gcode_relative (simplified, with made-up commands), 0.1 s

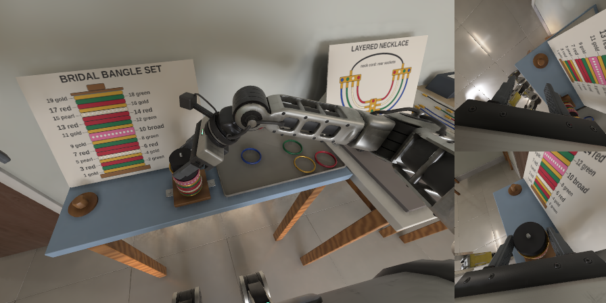R 391 39 129, 14 70 -70, 98 -20 0, 67. L 357 354 227, 0 0 -100, 70 -71 0, 60. Base. Head -11 48. Camera 117 -16 452, 65 -13 -75, -20 -98 0

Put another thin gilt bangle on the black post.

T1 G91 G1 X0.1 Y0.1 Z-6.3 A0.0 B0.0 C0.0 S62.2
